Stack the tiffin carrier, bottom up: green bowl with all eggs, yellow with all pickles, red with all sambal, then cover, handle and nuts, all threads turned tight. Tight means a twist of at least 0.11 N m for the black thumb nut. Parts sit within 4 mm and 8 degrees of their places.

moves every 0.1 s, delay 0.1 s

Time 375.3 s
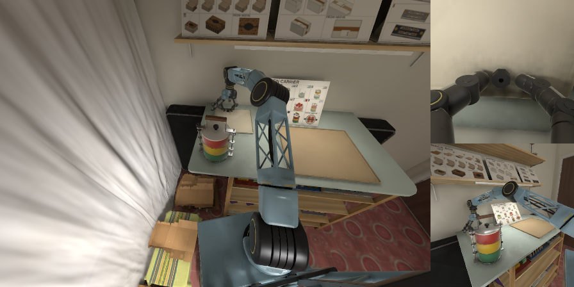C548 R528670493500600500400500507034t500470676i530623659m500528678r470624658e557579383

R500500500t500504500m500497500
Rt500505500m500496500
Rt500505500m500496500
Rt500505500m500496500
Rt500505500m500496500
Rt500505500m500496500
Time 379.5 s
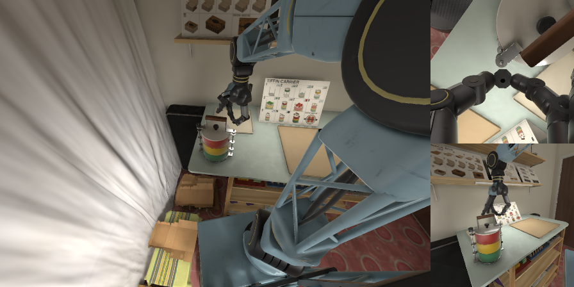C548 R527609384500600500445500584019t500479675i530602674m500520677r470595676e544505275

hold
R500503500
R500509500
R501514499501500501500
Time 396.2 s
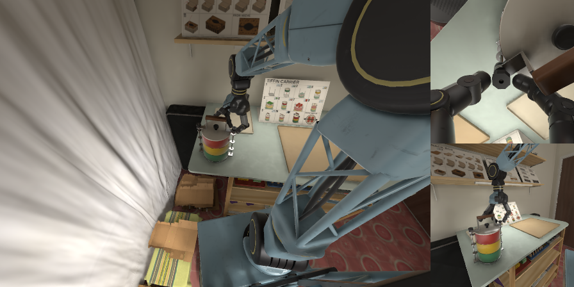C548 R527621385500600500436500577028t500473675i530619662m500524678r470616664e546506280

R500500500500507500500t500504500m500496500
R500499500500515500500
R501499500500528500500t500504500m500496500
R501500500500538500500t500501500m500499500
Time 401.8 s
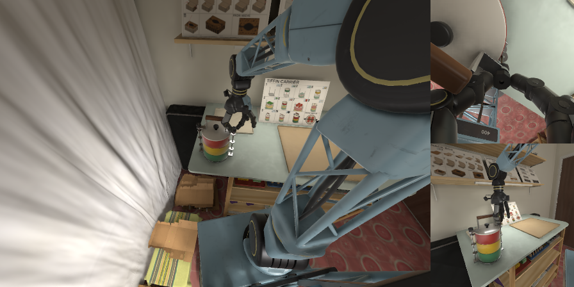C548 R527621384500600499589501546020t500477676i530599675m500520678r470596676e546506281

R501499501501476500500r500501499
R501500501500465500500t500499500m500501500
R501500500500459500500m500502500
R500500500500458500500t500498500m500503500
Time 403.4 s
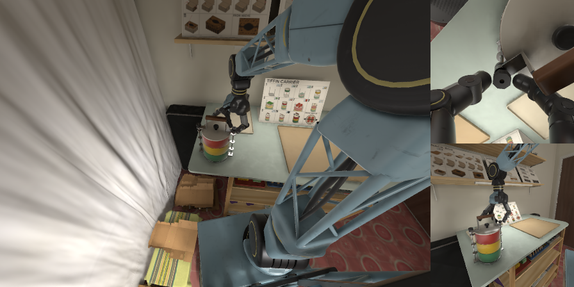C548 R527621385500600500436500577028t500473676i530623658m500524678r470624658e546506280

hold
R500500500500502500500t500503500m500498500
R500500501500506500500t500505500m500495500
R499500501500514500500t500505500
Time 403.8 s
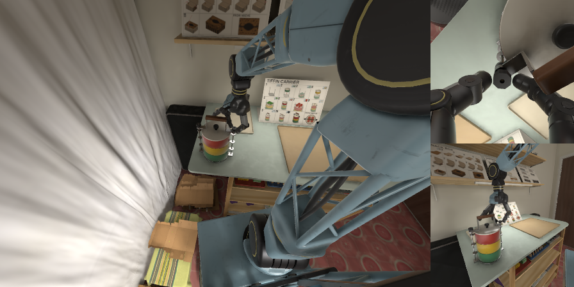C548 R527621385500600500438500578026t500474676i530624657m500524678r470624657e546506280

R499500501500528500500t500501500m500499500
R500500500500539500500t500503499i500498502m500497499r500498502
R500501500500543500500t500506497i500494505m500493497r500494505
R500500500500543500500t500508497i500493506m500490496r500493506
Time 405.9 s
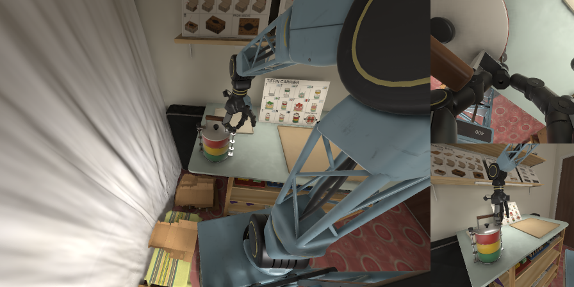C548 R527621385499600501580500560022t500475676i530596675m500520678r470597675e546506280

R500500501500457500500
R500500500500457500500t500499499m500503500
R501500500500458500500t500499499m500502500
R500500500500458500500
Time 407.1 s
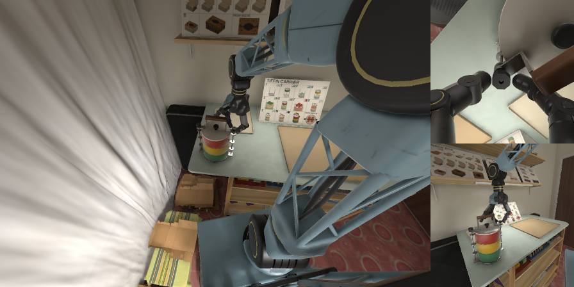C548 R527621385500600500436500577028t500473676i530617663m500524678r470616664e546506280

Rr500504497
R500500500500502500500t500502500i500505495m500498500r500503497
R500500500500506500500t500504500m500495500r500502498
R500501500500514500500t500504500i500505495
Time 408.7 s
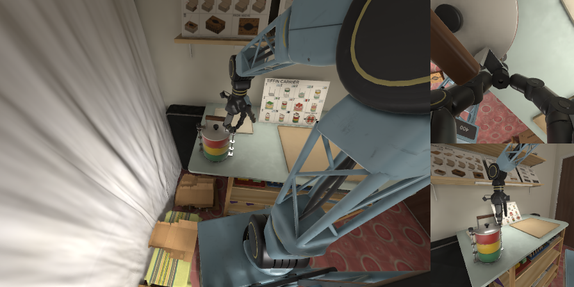C548 R528621385500600500580500560021t500475676i530604672m500519677r470609670e546506280

hold
hold
R499499502
R499499502501497499500t500504499m500496499
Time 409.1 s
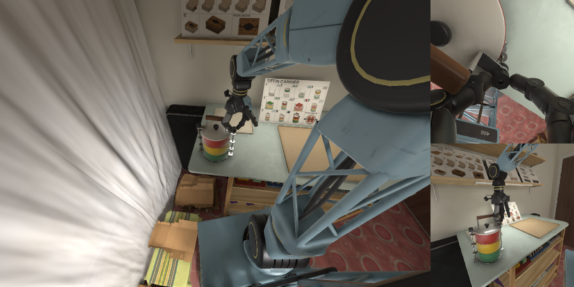C548 R528621384499600500589501546021t500475676i530601674m500519677r470607671e546506280

R499499503501494499500t500499500m500499500
R499498502500484500500m500501500
R499499502500470500500t500499500
R499499501500461500500t500499500m500501500
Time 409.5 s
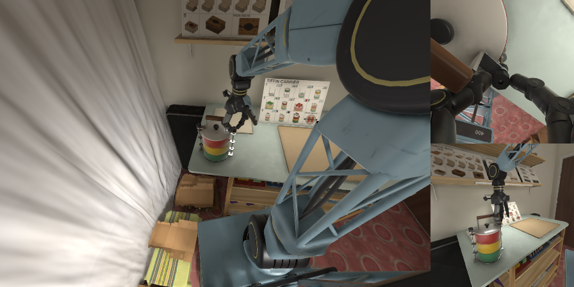C548 R528621385500600500583500555023t500474676i530601674m500520678r470607671e546506280

R499499500500458500500m500502500
R500500500500458500500
R500500500500458500500
R500500500500458499500
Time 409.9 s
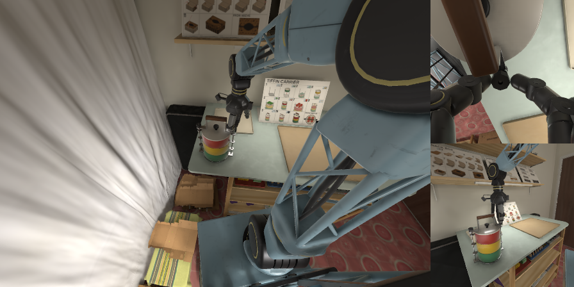C548 R527621385500600500539500592026t500473676i530601674m500522677r470607671e546506280

R500500500500458499500
R500500500500458500500
R500500500499458500500
R500500500499459500500
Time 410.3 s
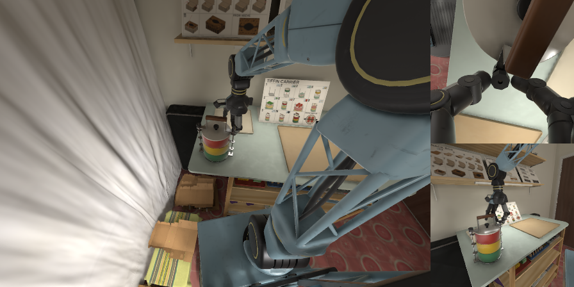C548 R527621385500600501479499598026t500473676i530601674m500522677r470607671e546506280

R500500500500465500500
R500500500500480500500
hold
Ri500512493m500502500r500509494
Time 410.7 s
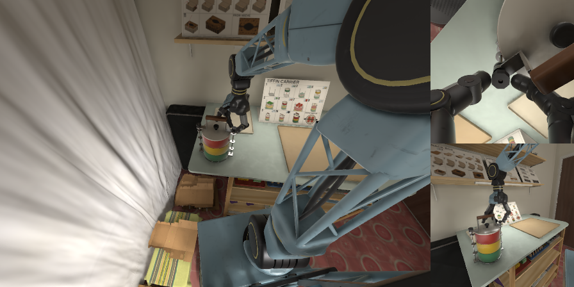C548 R527621385500600500436500577026t500473676i530601674m500522677r470607671e546506281

Ri500517488r500510493
R500499500500502500500t500503500i500521484m500498501r500516487
R500500500500506500500t500505500r500512490
R501501500500514500500t500505500m500496500
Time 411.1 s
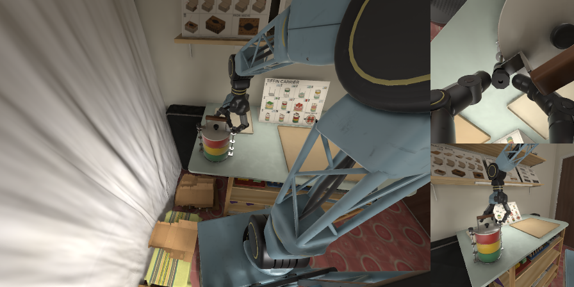C548 R527621385500600500438500578026t500474676i530619662m500522678r470618663e546506281

R501501500500528500500t500502499m500498499r500505496
R500500500500538500500t500504498i500497503m500495497r500499500
R499500500500543500500t500506497i500493506m500491496r500494505
R500500500501543500500t500507498m500491497r500493506
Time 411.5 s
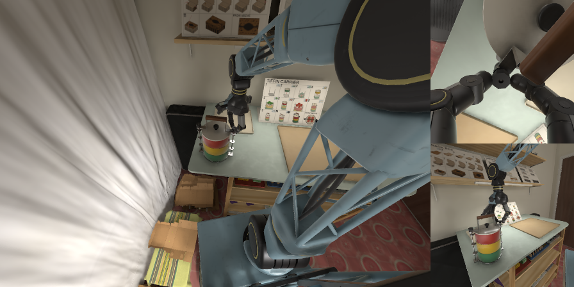C548 R527621385500600500468500595022t500475676i530624658m500520677r470623658e546506281

R500500500501543500500t500508498i500492506r500492506
R499499500501543500500i500492506r500492506
R499500501500543501500i500492505m500491497r500492506
R499500501500543501500t500507498i500492505r500492505
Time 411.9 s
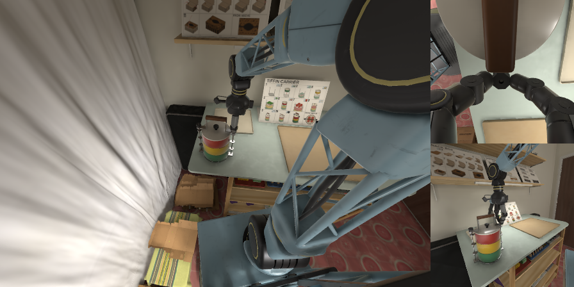C548 R527621385501600500530499595020t500476676i530614665m500519677r470614666e546506280

R500500501500543500500i500492505r500492505
R499499501500543500500i500492505
R499499501500534500500i500492505r500493504
R500500501501518500500i500492504
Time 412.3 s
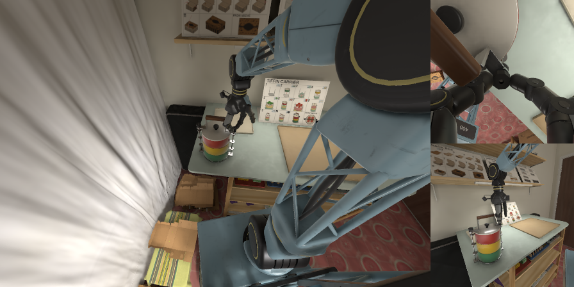C548 R527621385500600500580500560020t500476676i530604672m500519677r470605671e546506281

hold
hold
Ri500497501r500498501
R500499502500497500500t500503499i500499500m500495499r500499500
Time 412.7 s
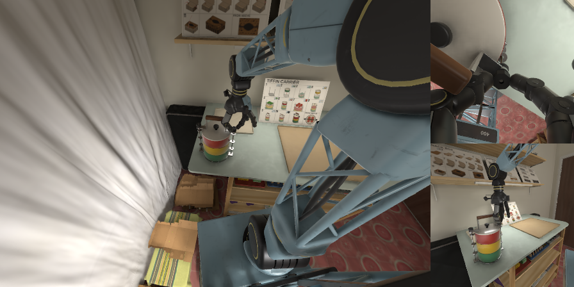C548 R527621385500600500589500546020t500476676i530597675m500519677r470600674e546506280

R500499502499493500500t500501500i500501500m500500501r500501500
R501500502499483500500t500499500i500502499m500501500
R500500501500470500500
R500500500500461501500t500499499m500501499
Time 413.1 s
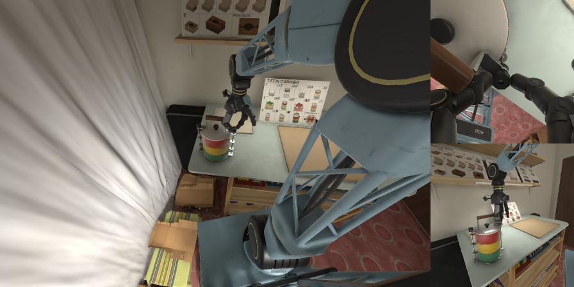C548 R528621385500600499583500556022t500475676i530597675m500520678r470601674e546506281

R500500500500458500500m500502500r500499500
R501500501500458500500t500499500
R500500500500458500500m500501500
R500500500500458500500
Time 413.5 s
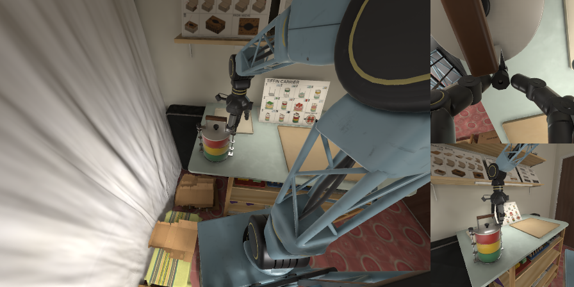C548 R527621385500600500539500592025t500473676i530597675m500522677r470600675e546506281

R500500500500458500500
R500500500500458500500i500508496m500501500r500507496
R500500500500458500500t500501500
R500500500500459500500
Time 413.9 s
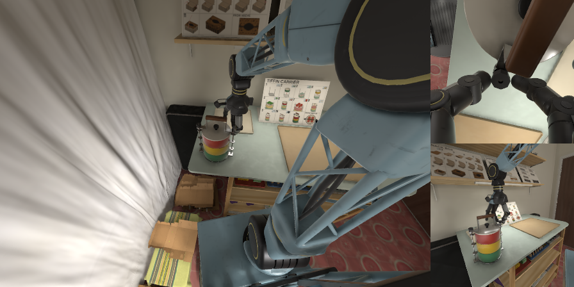C548 R527621385500600500479500598026t500473676i530598674m500522677r470601674e546506281

R499500499500465500500i500509495m500501500r500508495
R500500499500480500500i500513492r500513491
Ri500515490m500501500r500514490
Rt500499500i500512491r500511491
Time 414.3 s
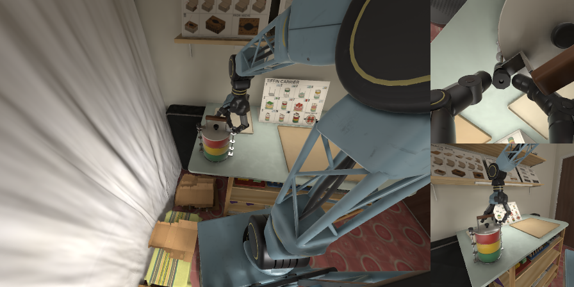C548 R527621385500600500436500577027t500474676i530613666m500524678r470614665e546506280

Ri500508493r500507494
R500500500500502500500t500503500i500505495m500498501r500504496
R500500501499506500500t500505500i500503497m500496501
R500500501499514500500
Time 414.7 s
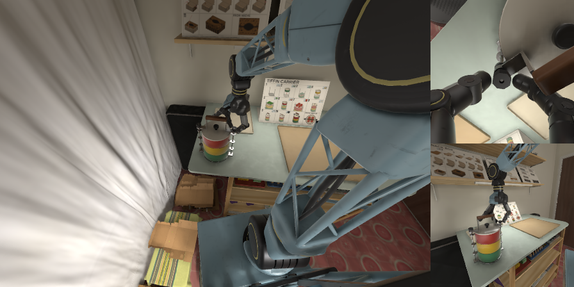C548 R527621385500600500437500577027t500473676i530621660m500524678r470620661e546506280

R500500501500527500500t500501499m500498499
R499500500500537500500t500503498i500502498m500495497r500502498
R499500500500541500500t500506497i500497502m500491496r500498502
R500500501500542500500t500507498i500493505m500490497r500494505
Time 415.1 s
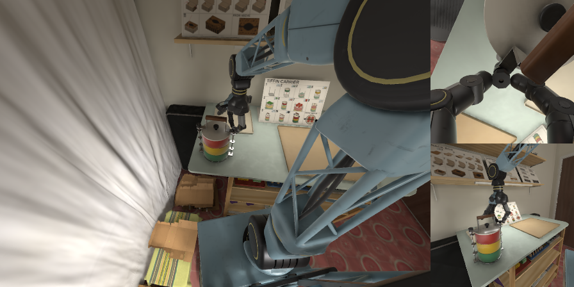C548 R527621385500600499474501597022t500475676i530620661m500520677r470620661e546506281

R500499500501542500500t500508498i500493505r500492506
R499499500501542500500i500496503r500492506
R500499500500541500500i500499501r500494504
R500500501500541500500r500495503
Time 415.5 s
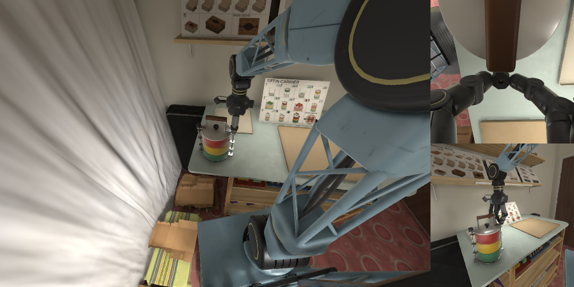C548 R527621385500600500527500596020t500476676i530608670m500519677r470612667e546506281

R500500501500542500500i500501499r500496503
R500499501500542500500m500492497r500494503
R500499501500538500500
R500499501500523500500i500497502r500499500
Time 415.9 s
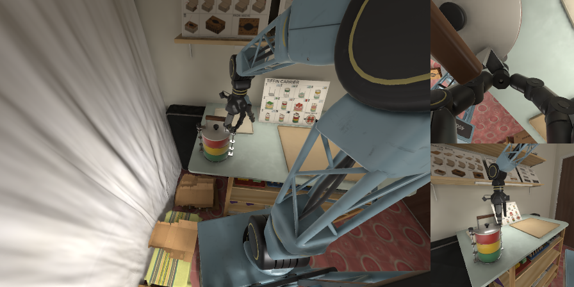C548 R528621385500600499577501564020t500476676i530608670m500519678r470608670e546506281

Ri500495503r500506496
R500500502500501500500
hold
hold
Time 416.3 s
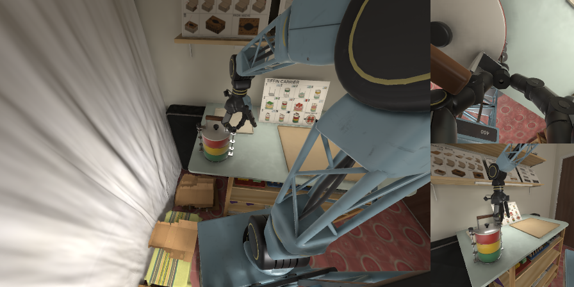C548 R528621385500600499588501547020t500476676i530604673m500519678r470602674e546506281

R500499502501495500500t500505499i500499500m500494498r500504498
R500499502502489500500t500501499i500500499m500498499r500501500
R500499502501477500500t500499500i500501500m500501500r500499500
R500499501500465500500
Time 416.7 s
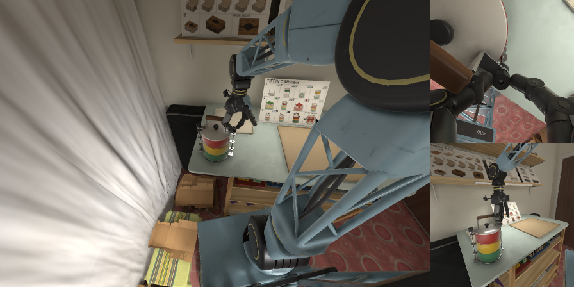C548 R527621385500600500585500552021t500476676i530602673m500519678r470605672e546506281

R501500501500459500500t500499500m500501500
R501500500500458500500m500502500
R501500500500458499500t500499500i500504497m500503500r500510494
R500500500500458499500r500510494
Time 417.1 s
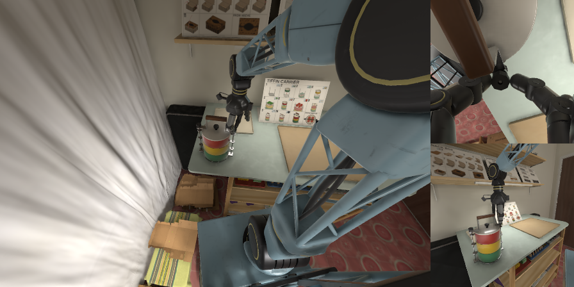C548 R527621385500600500539500592025t500473676i530604673m500521678r470596677e546506281

R500500500500458500500t500499499i500505496
R501500500500458500500i500505497
R500500500500458500500t500500499i500509494m500501500r500509495
R500500499500458500500t500501500i500508495r500512492
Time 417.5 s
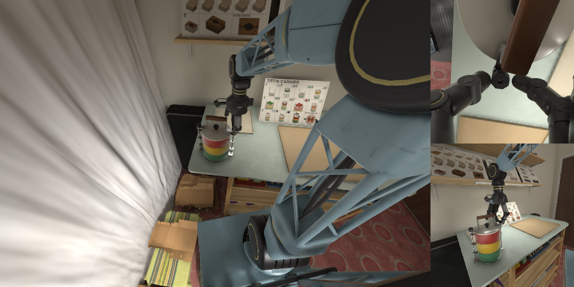C548 R527621385500600501487499599028t500472676i530604673m500523678r470602674e546506281

R500500499500459500500r500511492
R500500500500472500500i500505496r500509493
Ri500506495r500509493
R500500500500498500500i500508494r500509493
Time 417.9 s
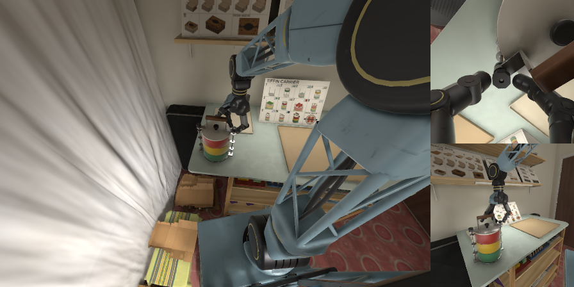C548 R527621385500600501438499578028t500473675i530612668m500524678r470614666e546506280

Ri500510492r500507494
Ri500508493r500504496
Rr500502498
R500500500499504500500t500504500m500496500
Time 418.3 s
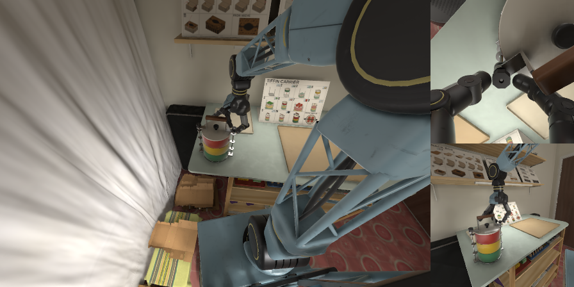C548 R527621385500600501436499577028t500473675i530622659m500524678r470621660e546506280

R500500500499509499500i500503497
R500500500499521499500t500504500m500496500r500504496
R500500500500534500500t500499500m500499500
R500500500501542500500t500503499i500503498m500495498r500502498
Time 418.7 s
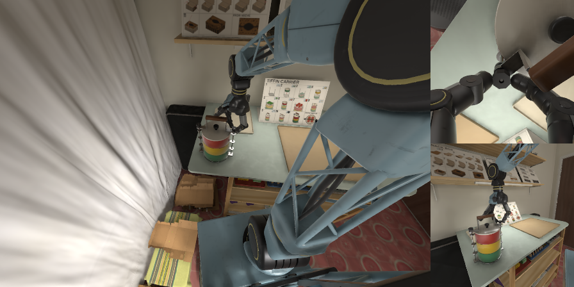C548 R527621385501600499454501589023t500476676i530620661m500521678r470621660e546506281

R500500500501543500500t500506498i500499501m500491497r500498501
R499500500500543500500t500507497i500494505m500490496r500495504
R500500500500543500500t500508498i500492506m500490497r500493505
R500500500500543500500i500491507r500495504
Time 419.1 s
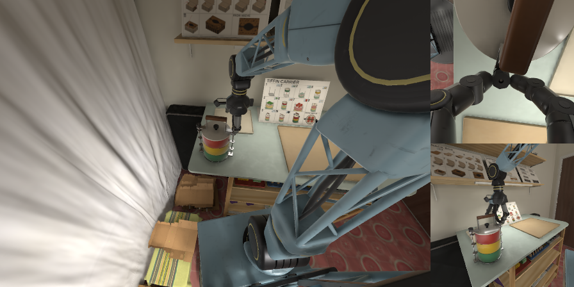C548 R528621385500600500515500599021t500476675i530618663m500520677r470614666e546506281

R499499500500543500500t500508498i500493505r500497502
R499499501500543500500i500492505
R500500501501542500500i500496503r500500499
R500500501501540500500i500495503r500501499
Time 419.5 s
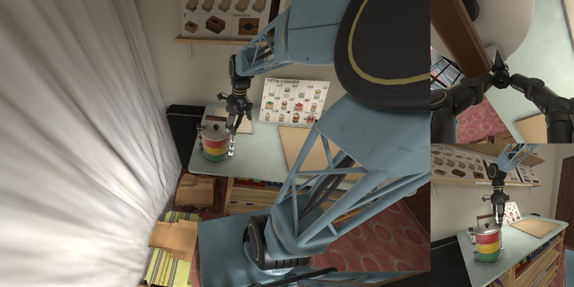C548 R528621385500600499564500577020t500476676i530609669m500520678r470607671e546506281

R500499501501526500500
R500500502500511500500i500499501
Ri500498501
hold
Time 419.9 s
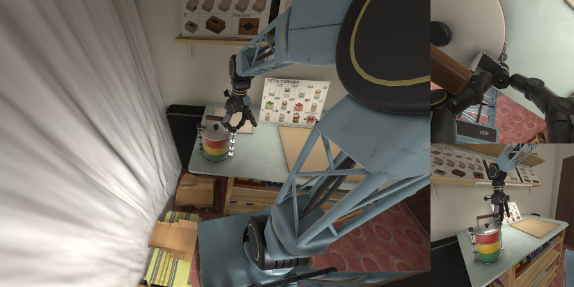C548 R528621385500600500589500546020t500476676i530605672m500520678r470603673e546506281

Rt500506498i500499500m500492497
R500499502501495500500t500502499i500502499m500497499r500502499
R500499502501490500500t500499500m500501500r500501500
R500499501500478500500
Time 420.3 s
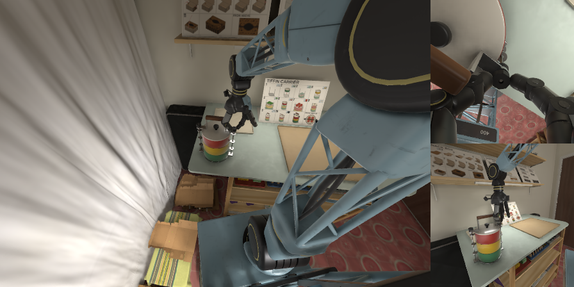C548 R528621385500600500588500548021t500475676i530604672m500519678r470603674e546506281

R500500501500465500500
R500500501500459500500t500499500m500502500r500499501
R500500500500458500500t500498500i500502498m500503500r500502499
R500500500500458500500r500502499
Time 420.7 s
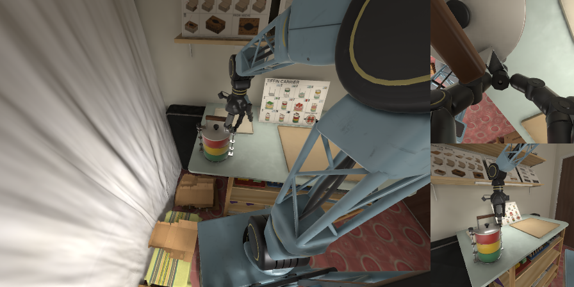C548 R527621385500600500560500580024t500474676i530606672m500521678r470604673e546506281

R500500500500458500500
R500500500500458500500i500502499
R500500500500458500500t500501500i500506496m500501500r500507495
R500500500500458500500i500511492r500512491
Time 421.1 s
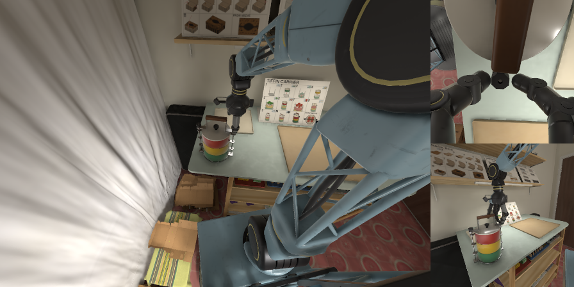C548 R527621385500600501503499600028t500472676i530608670m500523678r470605672e546506280

R500500499500458500500i500511492m500501500r500511492
R499500499500459500500r500510493
R500500500500471500500i500504497r500509493
R500500500500487500500i500503497r500509493
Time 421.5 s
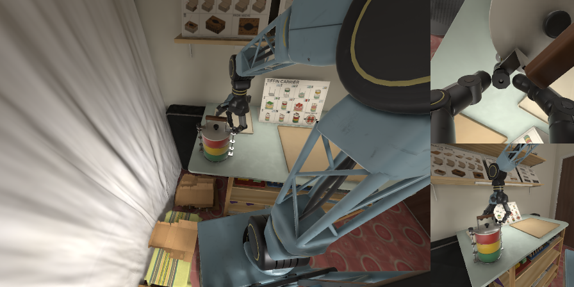C548 R527621385500600501440499580028t500473676i530620661m500524678r470615665e546506280

Ri500503497r500507494
Ri500503497r500505496
Rt500501500i500503497r500504496
R500500500499503499500t500504500m500497500
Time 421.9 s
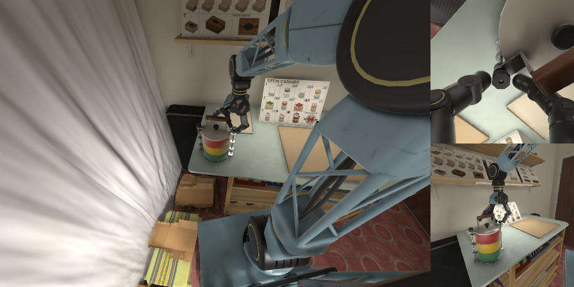C548 R527621385500600501436499577028t500473676i530623658m500524678r470623659e546506280

R501500500499508499500t500505500m500496500
R500500501499519500500t500505500m500496500
R500500500500532500500t500501500m500499500
R500500500500540500500t500503499i500498502m500496499r500498502
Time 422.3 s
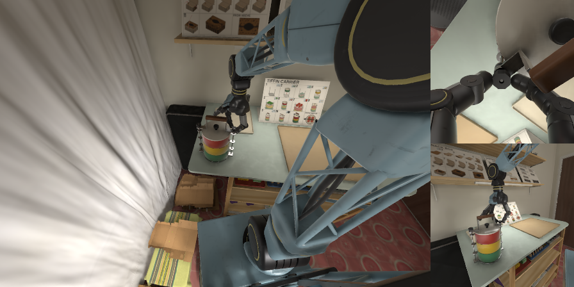C548 R527621385500600500447501585022t500476676i530624657m500521678r470625657e546506281

R500500500500542500500t500506497i500495505m500492497r500493506
R500500501500543500500t500508497i500493506m500490496r500493506
R500500501501543499500i500492506r500492506
R500499500501542499500t500509497i500492506m500490497r500492506
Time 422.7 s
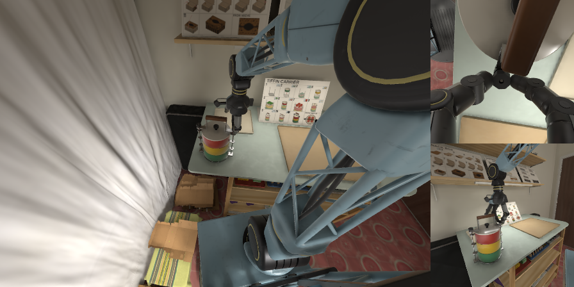C548 R527621385500600499504501600020t500476676i530621660m500520677r470620661e546506281

R500499500501542500500i500492506r500492506
R500500501500542500500i500492505r500492505
R500499501500541500500i500492505r500492505
R500499501500541500500i500492505r500492505
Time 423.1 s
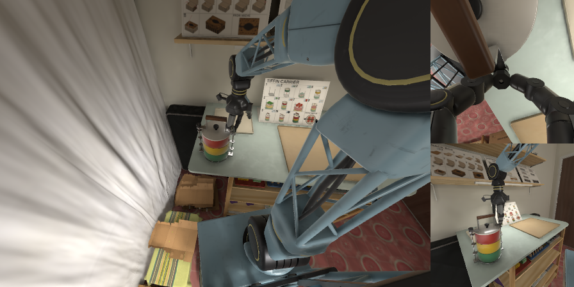C548 R527621385500600500561500580020t500477676i530611668m500519677r470611668e546506281

R500499501501531500500i500492505r500492505
R500500501501515500500i500492505r500492505
hold
R501499501500500500500
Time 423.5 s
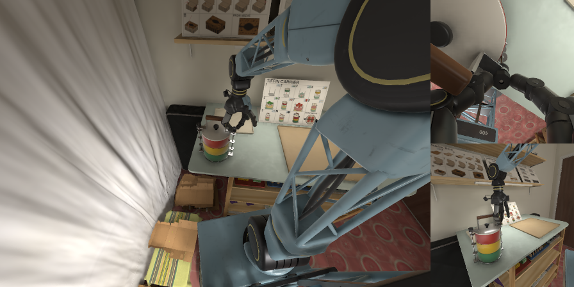C548 R527621385500600500588500547020t500477676i530601674m500519677r470601674e546506281

hold
Rt500508498m500491497
R501499501500497500500t500504499m500496499
R501500501500493500500t500500499m500501500
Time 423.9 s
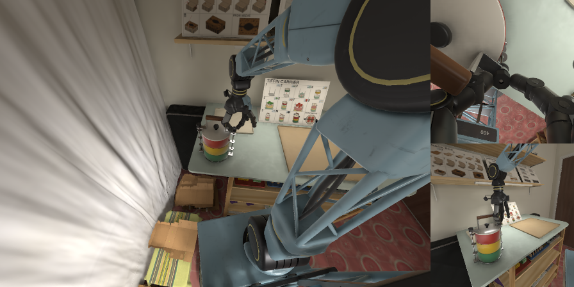C548 R528621385500600500588500547020t500476676i530598675m500519677r470598675e546506281

R501500501500482500500t500499500
R501500501500469500500m500501500
R501500501500460501500t500499500m500501500
R500500500500458501500m500502500
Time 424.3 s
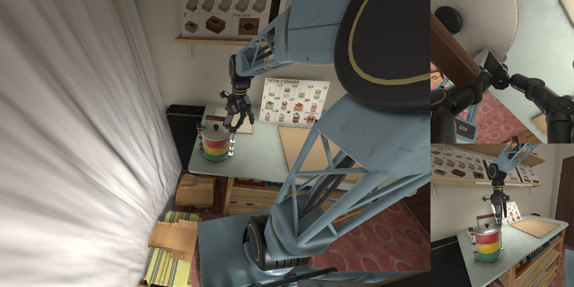C548 R528621385500600500570500572023t500474676i530598675m500520678r470598675e546506281

R501500500500457500500t500499499m500502500
R500500500500457500500m500502500
R500500500500458500500
R500500500500459500500
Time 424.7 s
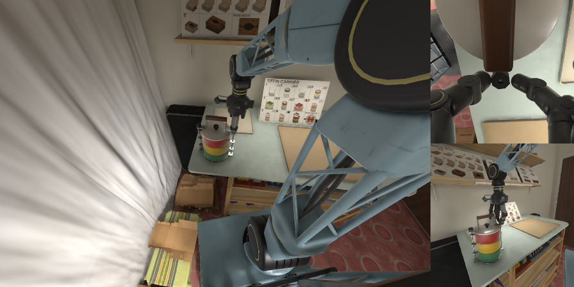C548 R528621385500600500515500599026t500473676i530598675m500523678r470598675e546506281

R500499499500458500500i500511493m500501500r500511493
R499499499500458500500i500515491m500501500r500515491
R499500500500458500500i500516490m500501500r500516490
R500500500500466500500i500515489m500501500r500515489
